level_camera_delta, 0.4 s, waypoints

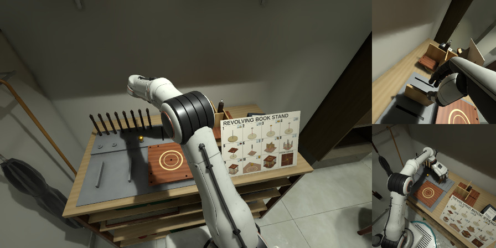R -81 586 699, -1 99 17, 98 -2 19, 22, tips 21 45 177, 34 88 178, 9 89 178, -14 57 94, -30 55 84. Base. Camera 1567, 0 67 74, 100 0 0

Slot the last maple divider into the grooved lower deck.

R483503500501500502499t500500500r500500499l500500500 B500500500
